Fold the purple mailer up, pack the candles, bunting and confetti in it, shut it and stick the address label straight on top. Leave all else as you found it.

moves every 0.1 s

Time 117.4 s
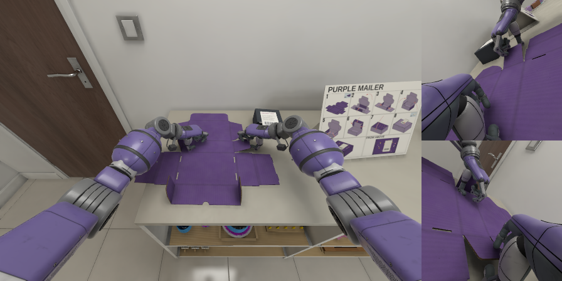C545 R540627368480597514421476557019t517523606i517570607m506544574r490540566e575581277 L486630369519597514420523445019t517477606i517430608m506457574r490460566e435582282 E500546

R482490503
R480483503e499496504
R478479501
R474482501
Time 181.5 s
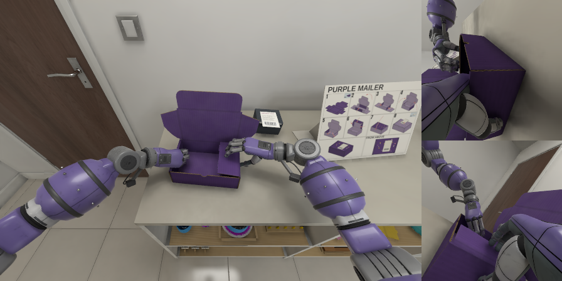C545 R522612336446582517421443524053t515512624i521581625m504579625r488578622e583594254 L467623346507567574401497511006t521462623i520442624m504441624r487443622e398579256 E500546

R501506505495493483500i500495500
R501505505495493482500t500501500i500499500m500500501r500498500 Lr500502499
R501505504496494483500t501508500i500496500m500497500
R500506503496496482500
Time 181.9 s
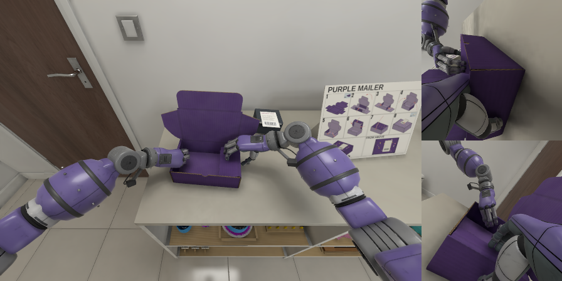C545 R522615337465593507409464519052t515512624i521577625m504580625r488575622e584587264 L467623346507567574401497511006t521462623i520441625m504441624r487442622e398580256 E500546

R500507503497497482500t500508500i500496500m500497500
R499511505498494483500t500506499i500495499m500496500r500499500
R499516506498492485500t500505499i500495499m500496500r500499500
R500520505498494484500i500495500m500496500r500499500
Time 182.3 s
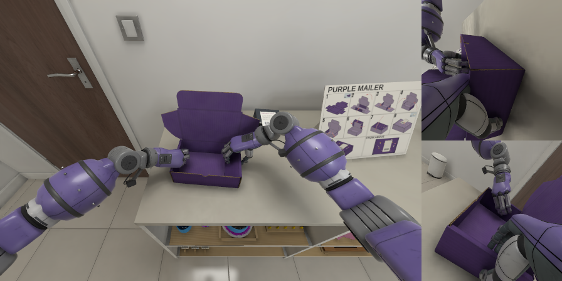C545 R523620339492600501401492510037t515523624i521573625m504575625r488574622e581582273 L467623346507567574401497511006t521462623i520441625m504441624r487442622e399580256 E500546

R500521503498497483500t500503500i500496500m500497500r500499500
R501513501499499489500i500496500m500497500r500499500
Rt500503500i500495500m500497500r500499500
Rt500503500m500497500r500499500
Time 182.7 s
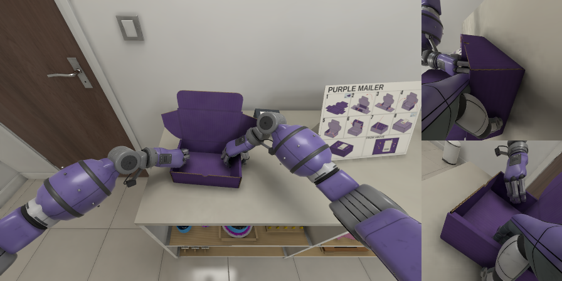C545 R524626339509600499401509507031t516525624i521571625m504572625r488573622e578581277 L467623346507567574401497511006t521461623i520441625m504441624r487442622e399580256 E500546

Ri500495500r500499500
Rt500503499i500495499m500497499r500499500
R501501500t500504499i500494499m500496499r500499500
R502501500500500504500t500505499i500493499r500499500
R504501500500500508500t500506499r500498500
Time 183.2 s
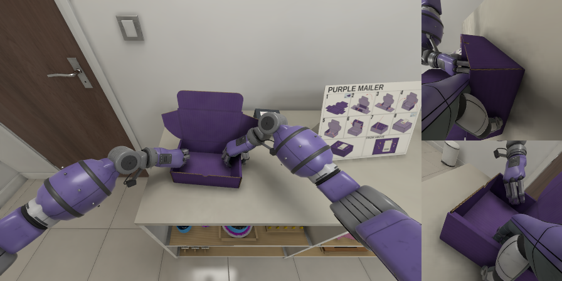C545 R524626339505600499400505507027t516528623i521569626m504569625r488571622e578581276 L467623346507567574401497511005t521461623i520441625m504440624r487442622e399580256 E500546

R505501499501500509500t500507498i499492498m500497499
R505501499501500509500t500508498i499491498m500496499
R505500500501500509500i499489498m500495499r500498500
R504500500501500509500t501508498i500488497
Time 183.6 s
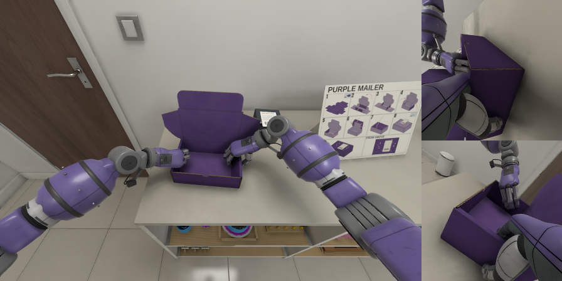C545 R525626339491600501401491507025t515530623i521570626m504570625r488569622e580583273 L467623346507567574401497511005t521461623i520440625m504440624r487441622e399580256 E500546

R503501500501500510500m500493498r500498499
R503500500501500509500t501510498i500486496m500492498r500497499
R503500500501500505500t501511497i499486496
Rt501512497i499486496
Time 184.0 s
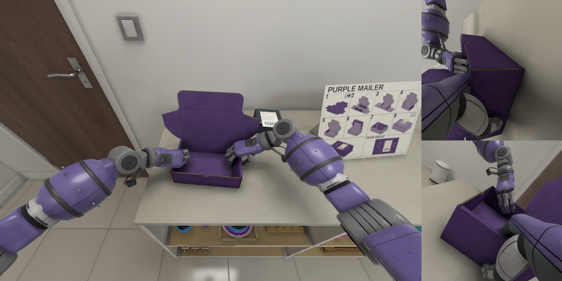C545 R525626339482598502402482507022t516531623i521568626m504568626r488568621e580584271 L467623346507567574401497511005t521461623i520440625m504440624r487441622e399580256 E500546

R501500500500501501500t501513497i499485496m501492498
Rt501514496i499484496m501492497
Rt502515495m501492497r500498500
Rt502516495i499484495m500492497
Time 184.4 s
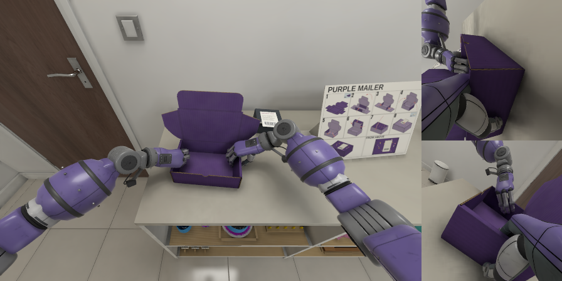C545 R525626339481598502402481507017t515533622i520565625m504565625r488566621e580585271 L467623346507567574401497511005t521461623i520440625m504440624r487441622e398580256 E500546

R500500501t502517494r500498500
Rt502518494i500485495m500493498r500498500
Rt503519493i500484495m500493498r500498500
Rt503520493m500493498r500498500
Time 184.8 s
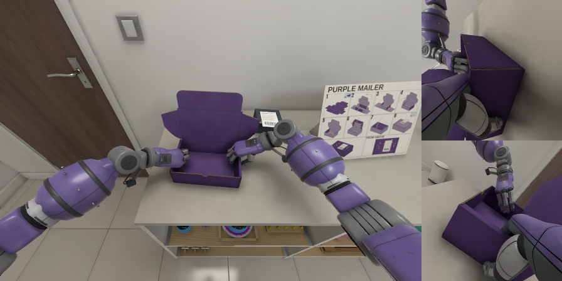C545 R526626339481598502402481507011t515536622i521561625m504562624r488564621e580585271 L467623346506567574401497511006t521461623i520440625m504440624r487442622e398579256 E500546

Rt503521492i499484495m500493498r500498500
Rt503522491i499484494m500493498r500497499
Rt503523490i499485494m501493498
Rt504523490i500485494r500497499
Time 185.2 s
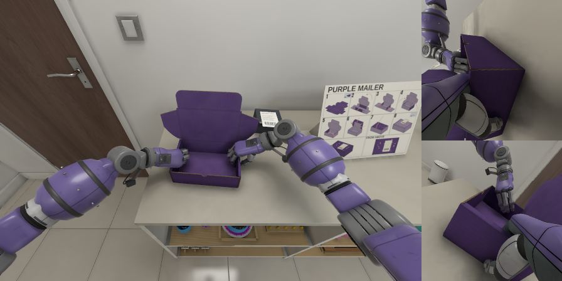C545 R526626339481598502402481508004t515538622i520557624m504558624r488561620e581585271 L467623346507567574401497511006t521462623i520441625m504441624r487442622e398579256 E500546

Rt504525489i500484494m501494498
R497500500500499498500t502514495i500491497m500497499r500499500
R495500501499499494500t499501499i498499499m499500499r500501500
R493499501499499490500t499499500i498501500m499501500r500502500
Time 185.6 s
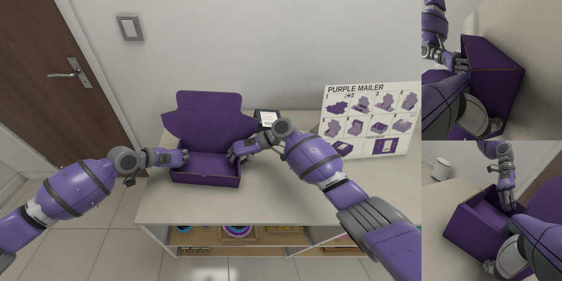C545 R525626340487599501401487507006t515536623i521557624m504558624r488560620e580584272 L467623346506567574401497511006t521462623i520441624m504441624r487442622e398579256 E500546

R492500501499499487500t499499500i499502500m500502500r500503500 Lr500501500
R493500501499500487500t500500499i500503500m500503500r500504500
R494500500499500488500t500501499i500504500m500504500r500504500
R496500500499500491500t500495500i500508501m500508501r500507501 Lr500502499
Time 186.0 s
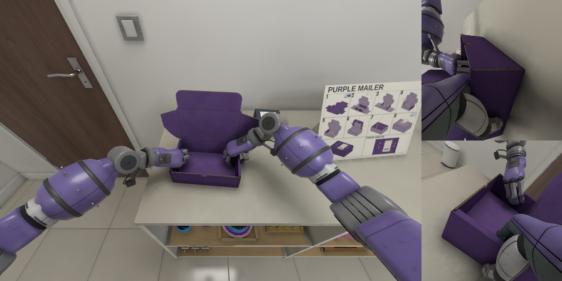C545 R524626340506600500400506507016t515531623i520561624m504561624r488564620e578581276 L467623346506567574401497511006t521462623i520441624m504441624r487442622e398579256 E500546

Rt500493500i500508500m500508501
R499500500500500498500t500492501i500507501m500507501
Rt501493501r500502501
Rt500503501i501497501m500496501r500497501
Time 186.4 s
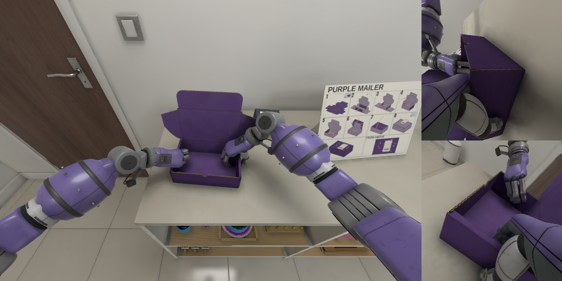C545 R523626340509600499401509507032t515522624i520568625m504569625r488570621e577581277 L467623346507567574401497511006t521462623i520441625m504441624r487442622e398579256 E500546

Rm500496500
Rt500506500i500494500m500495500r500495500
Rt500505500i500494500m500495500r500495500 Lr500501500
Rt500501500i500494500r500495500
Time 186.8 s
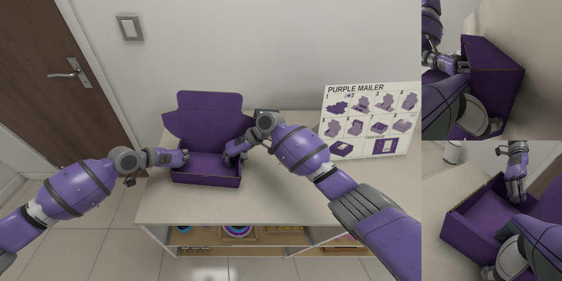C545 R524626340509600499401509507020t515527625i521562626m504563625r488564622e577581277 L467623346507567574401497511006t521462623i520441625m504441624r487442622e398579256 E500546

Ri500494500m500495500r500495500
Rt500499500i500493500m500495500r500495500 Lr501502499
Ri500493500m500495500r500495500
Ri500493500m500495500r500495500
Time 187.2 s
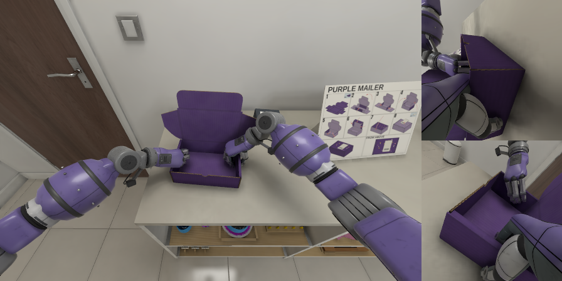C545 R524626340509600499401509507014t515526625i521554626m504557625r488558622e577581277 L467623346507567574401497511006t521462623i520441625m504441624r487442622e398579256 E500546

Rm500495500r500495500
Rm500495500r500495500
Rt501509498i499496498m500499499r500496500
Rt502524493i499487495m500496497r500493500
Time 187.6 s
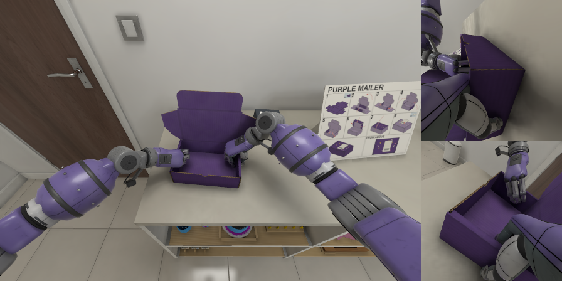C545 R524626340509600499401509507008t515528624i521550625m504552625r488552622e577581277 L467623346507567574401497511006t521462623i520441625m504441624r488442622e398579256 E500546

Rt504536486i498480490m501493495
R499500500t504538483i498478489m501492496
Rt504537483i496477488m501492497r501493496
Ri497477488m500493497r501492496 Lr500501500
Rt504537483
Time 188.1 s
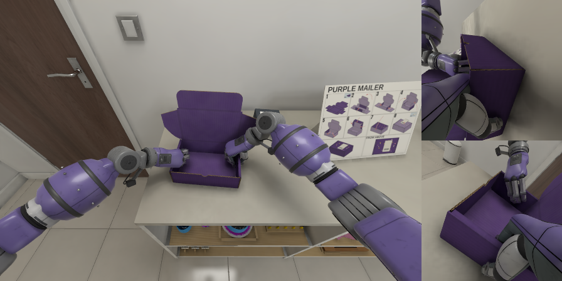C545 R524626340509600499401509507003t515531624i521549625m505549623r487548622e577581277 L467623346507567574401497511006t521462623i520441625m504441624r487442622e398579256 E500546

Rt504538482r502494497
R500500500503500501500e506499497 Li500502500r500502499
R501500498509499502500
R503500496515499502500
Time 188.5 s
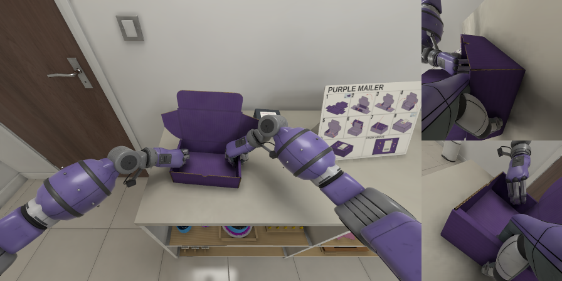C545 R524626339507599508400507507003t515531624i521549625m504549624r488548622e580581275 L467623346507567574401497512006t521462623i520441625m504441624r487442622e398579256 E500546

R504500496518499502500 Li500503499
R504500497519499502500
R504501497519500502500 Li500504499
R505502497519500501500
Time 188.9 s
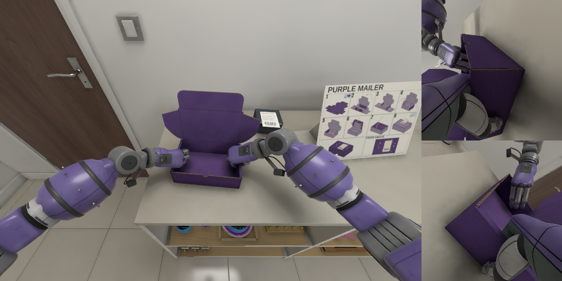C545 R525626339504594535400501507003t515531624i521549625m504550624r488549622e587585264 L467623346507567574401497512006t521461623i520440625m504440625r487441622e399580256 E500546

R504502498519500499500
R503503499519500498500
R503503499519500498500 Li500505498
R503503499519500497500
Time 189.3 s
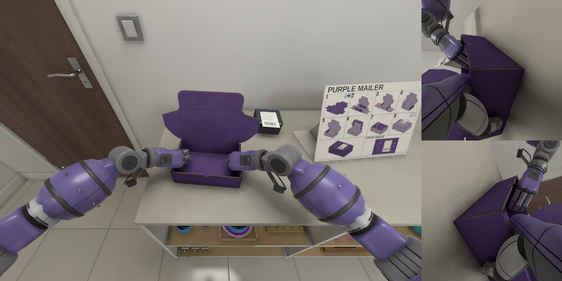C545 R525626339505581559400501507003t515531624i521549625m504550624r488549622e591588254 L468623346507567574401497512005t521460623i521440625m504440625r487441622e399580256 E500546

R503504499518501497500
R502504499516501498500
R503504499515500498500
R503507500514500497500
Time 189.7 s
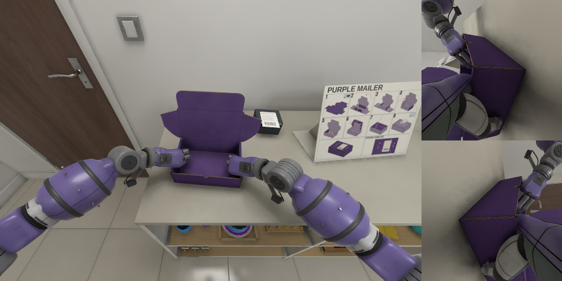C545 R525624339507569572400501508003t516531624i521549625m504550624r488549622e592591247 L468622346507567574401498512005t520460623i521440625m504440625r487441622e399580256 E500546

R503510500513500497500
R503511501513499498500
R503512501514499499500
R503513501513499499500
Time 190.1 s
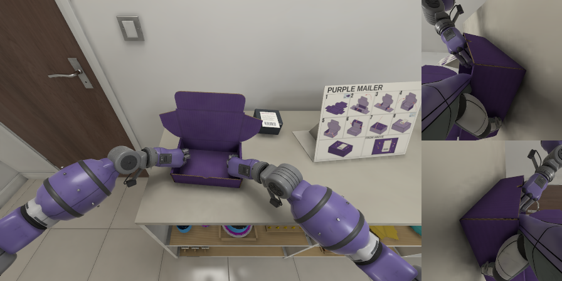C545 R525623339509562578401503510004t517531624i521549625m504549624r488549622e591593244 L468622346507567574401498512005t520460623i521440625m504440625r487441622e399580257 E500546

hold
R504515502510498499500
hold
hold
R504513502508498499500t503535484i497480489m500494496r501494497
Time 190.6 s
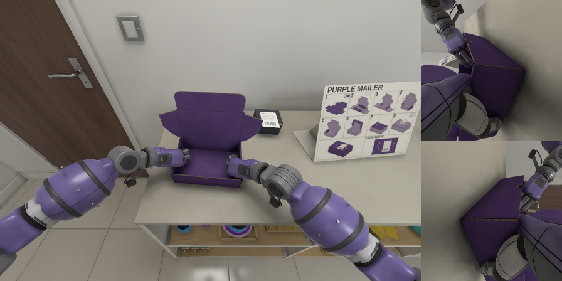C545 R525623339510562578401503510004t517531624i521549625m504549624r488549622e591593244 L468622346507567574401498512005t520460623i521440625m504440625r487441622e399580256 E500546

R504512502506498499500t502529488i498483492m500496497r501495498
R504511502507498500500t501525491i498486493m500497498r501496498
R504509502507498501500t501521493i498487495m501498499
R504505503502498501500t500519494i500488495
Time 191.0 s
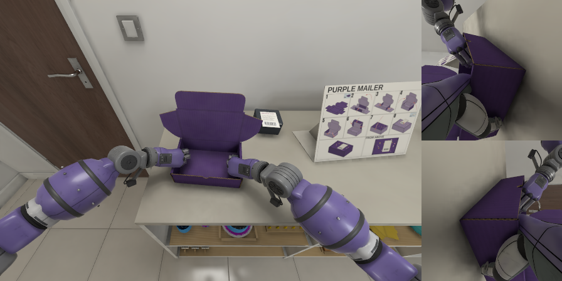C545 R525623338509564576400503509004t516530624i518549625m504550624r488549622e591593244 L468622346507567574401498512005t520460623i521440625m504440625r487441622e399579256 E500546

R504500503496498501500t500518495i501489496m500499500r500497498
R503499503498499501500t500516495i501490496
Rt499515496m500498499
R502501500502499501500t499514496 L498502500
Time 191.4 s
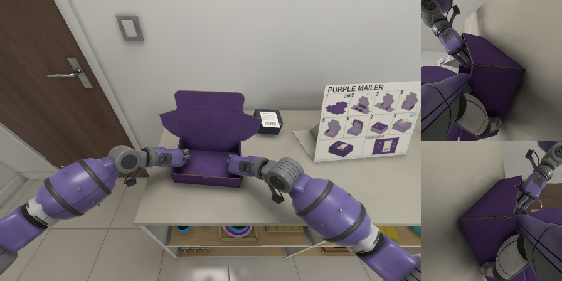C545 R525623339508568573400503508005t517531625i520550626m504551624r487550622e592591247 L468622346507568573401498512005t520460623i521440625m504439625r487441622e399579256 E500546

hold
Rt500514496i500490496
Rt500510497i500493497m500499499r501497499 Lt501495498i500504499r500502499
Rt500504499i500498499m500499500r500499500 Lt500498500i500501500m500501500r500501500
Rt500499500i499500500m500501500r500501500 Lt500501500i500499500m500499500r500499500
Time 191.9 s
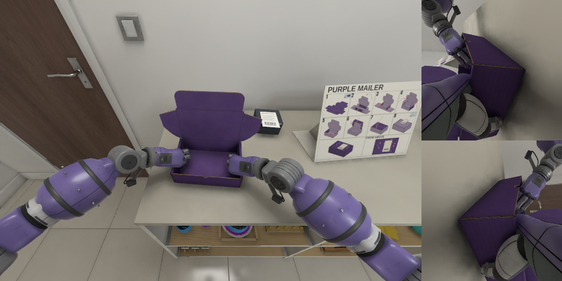C545 R525623339507567574400502508006t517530625i520551625m504551624r487550623e592591247 L468622346507567573401498512006t520460623i521439625m504439625r487441622e399579256 E500546

Rt500499500i500501500m500501500r500501500 Lt500501500i500499500m500498500r500499500
Rt500498500i500501500m500502500r500502499 Lt500502500i500498500m500498500r500498500
Rt500497500i500502500m500502500r500502500 Lt500503500i500498500m500497500r500497500
Rt500495500i499507500m500507500r500503498 Lt500504500i500496500m500497500r500496500
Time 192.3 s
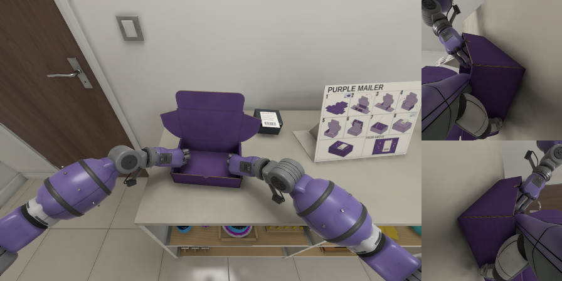C545 R525623339507567574400502508010t517528625i520553626m504553625r487552622e593591246 L467623346506568573401497511010t520462623i521437625m504437625r487438622e399579256 E500546

Rt499494499i500516499m500512500r501510499 Lt500505500i500497500m500498500r500496500
Rt499498500i501517499 Lt499505501i500499500r500496500
Rt499502500i501508500m500507501r501510500 Lt497505501
R501499501t499504500r500507500 L500500500t496504501m500499500
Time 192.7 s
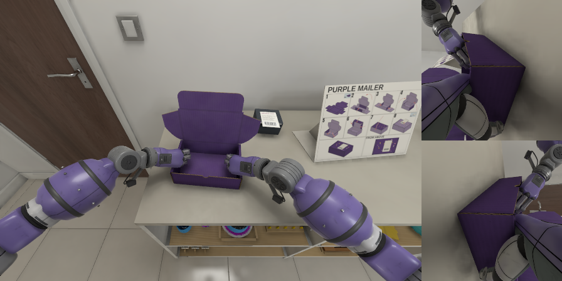C545 R526623339507567574400502508028t516524625i520569625m504565625r488562621e593590246 L467623346507567574401497511018t519468624i521435625m504435625r487433622e398580256 E500546

R502491504496499500500i501497500 L502491499497500500500t496504500r501500499
R504481507491499501500 L503481498492500501500t498503500i500499500
R503473506489499501500 L503473500489500501500t499502500
R501468503488499501500 L502468502488500501500
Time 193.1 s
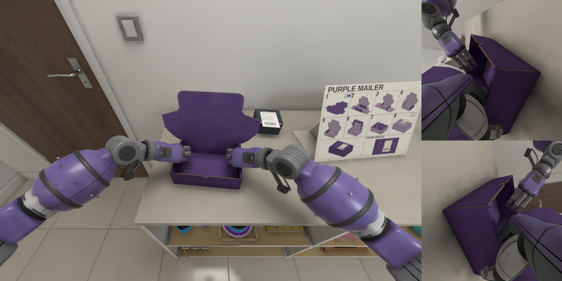C545 R527616340506575566400502506024t515527624i521566625m504566625r488567621e595586253 L468616345506575566401497511022t516472624i521434625m504434625r488434621e398576260 E500546

R500464500487500501500 L500464500487500501500
R501465497487501502500t500497500i500503500m500503500r500503500 L500465497487500501500t499504500i500497500m500497500r500497500
R507476496490507503500t500492500i500508500m500509500r500508500 L500479497492500501500t499506500i500495500m500495500r500495500
R515488496494514505500t500486500i500513500m500514500r500513500 L500493499m500495500
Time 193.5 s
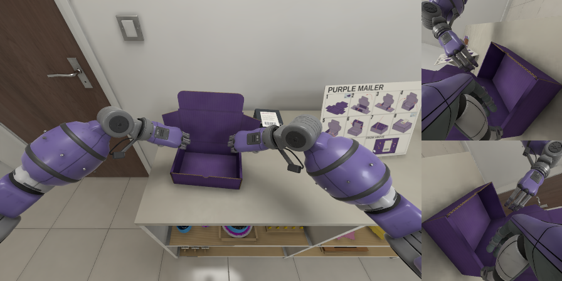C545 R528603339506585552401501510029t515525624i521569625m504569625r488570621e596580261 L468603344504585553401498512028t515475624i521432625m504432625r488431621e398570267 E500546

R522496495497517505500t500484500i500516500m500517500r500516500e508504484 L499499499t500503500
R527498495497518505500t500488500 L499499499500499499500
R528499494497517505500
R530500494497517505500 L499500499
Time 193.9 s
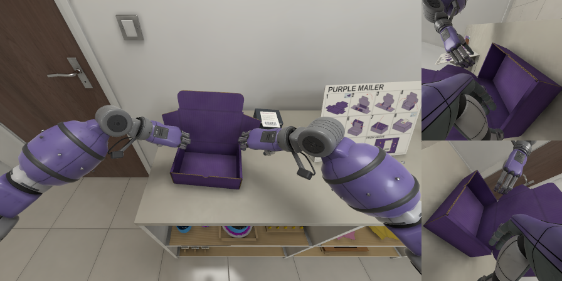C545 R539601336512589545407494536060t515509624i521584625m504585625r487585621e601580253 L468602344505585553401499511034t515478624i521429625m504429625r488429621e398570267 E500546

R530501494497517505500 L499500498
R530500495497517505500 L500499499
R532499495497517505500 L500499499
R532499495496517505500 L500499499
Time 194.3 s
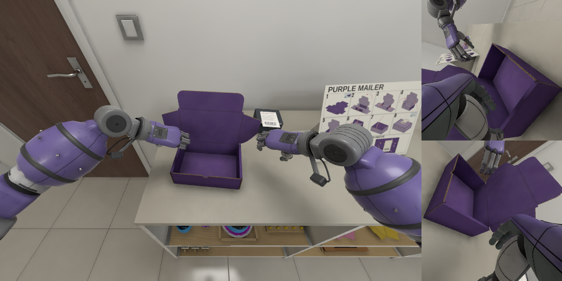C545 R553601334515592537420489559062t515509624i521585625m504585625r488586621e606578244 L467602343505585553401499511034t515478624i521429625m504429625r488429621e397570266 E500546

R532499495496517505500 L499499498500499500500
R532499495497517504500
R533499494497517504500 L499499499
R534499494497517505500 L499499499
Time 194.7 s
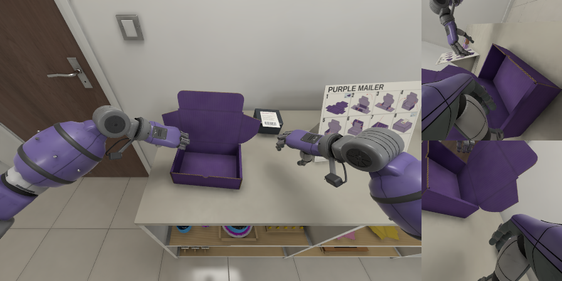C545 R568600331516595528439487579062t515509624i521585625m504585625r488586621e610575236 L467602343504585553401499510034t515478624i521429625m504429625r488429621e397570266 E500546

R534498495497517505500e504498485 L499499498
R535498495497517504500
R536498495496517504500 L499499499501499500500
R537498495497518505500 L499499498
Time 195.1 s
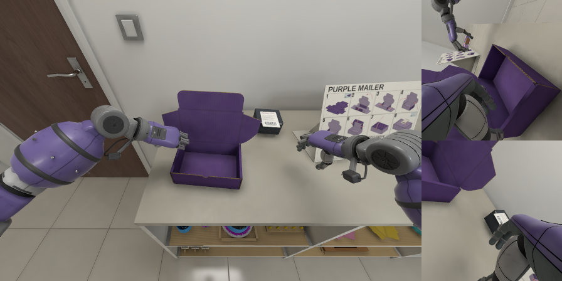C545 R583599328515597519462488592062t515509624i521585625m504585625r488586621e612574230 L467601342504584553400499509034t515478624i521429625m504429625r488429621e396569265 E500546

R538498494497518505500 L499499498
R538498494497517504500 L499499498
R539498494497517504500
R539499494497517505500 L500499498
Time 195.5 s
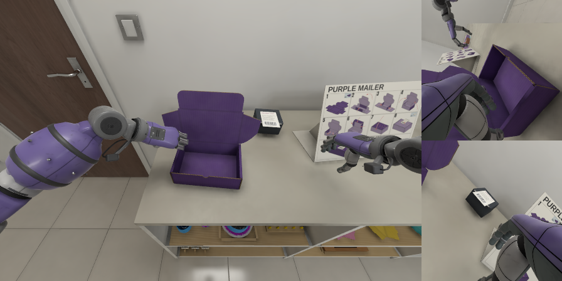C545 R600599325512599511489490599062t515509624i521585625m504585625r488586621e613573226 L466601341504584554400499509034t515478624i521429625m504429625r488429621e395569264 E500546

R541499493497517505500 L499499498
R542499493497517504500 L499499498500499500500
R540499493497517504500 L499499498
R539500493497518505500 L499499498
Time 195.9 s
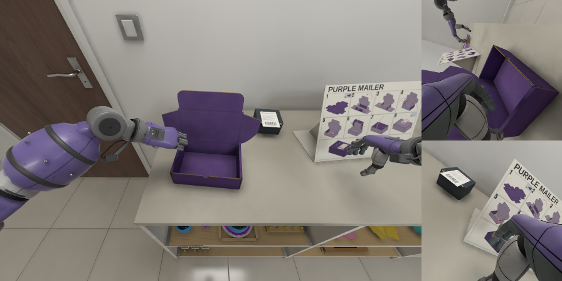C545 R618598322506600505516495599062t515509624i521585625m504585625r488586621e614572224 L466600340503584554400499508034t515478624i521429625m504429625r488429621e395569263 E500546

R532500495497517505500 L499499499
R525500496497516504500 L499499499500499500500
R513500498498510502500 L499499499
hold
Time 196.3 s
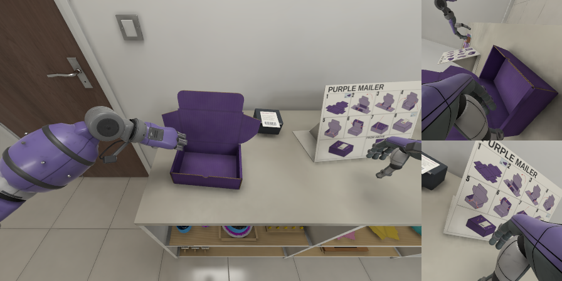C545 R629598320499600500538500593062t515509624i521585625m504585625r488586621e614571225 L465600340503584554400499507034t515478624i521429625m504429625r488429621e394569263 E500546

hold
hold
hold
B500499500
B499498501
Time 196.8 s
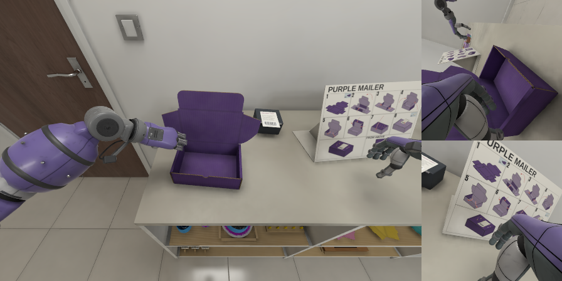C545 R629598320500600500538500593062t515509624i521585625m504585625r488586621e615571225 L465600340503584554400499507034t515478624i521429625m504429625r488429621e394569263 E500546

B499496501
B499495501
B498494501
B497492502
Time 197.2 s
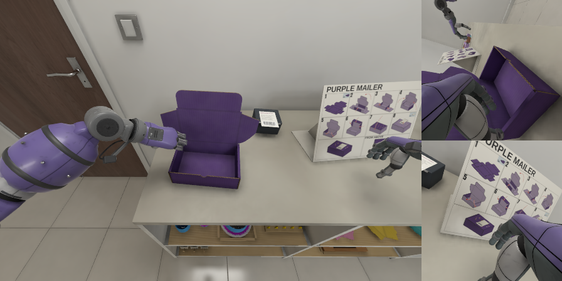C545 R629598320500600500538500593062t515509624i521585625m504585625r488586621e614571225 L465600340503584554400499507034t515478624i521429625m504429625r488429621e394569263 E500546

B497491503
B497490503
B497489502
B497487503
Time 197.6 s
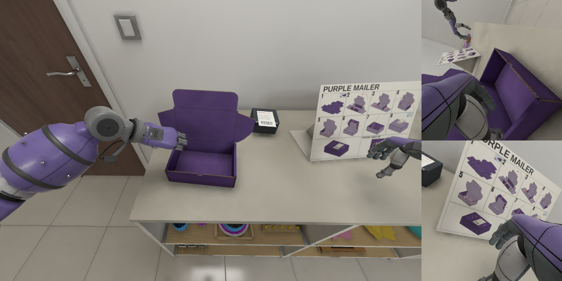C545 R629598320500600500538500593062t515509624i521585625m504585625r488586621e614571225 L465600340503584554400499507034t515478624i521429625m504429625r488429621e394569263 E500546

B496486504
B495485504
B495484504
B495483504
